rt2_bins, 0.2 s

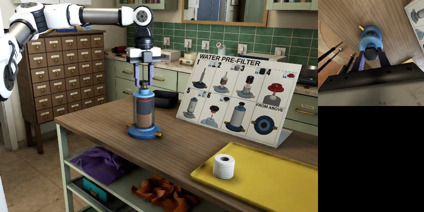R 702 -155 1074, 0 0 -100, 74 -67 0, 37. Camera -143 -632 1314, 85 42 -32, 44 -90 1

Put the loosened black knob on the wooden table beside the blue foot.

0 128 128 128 128 127 207 255
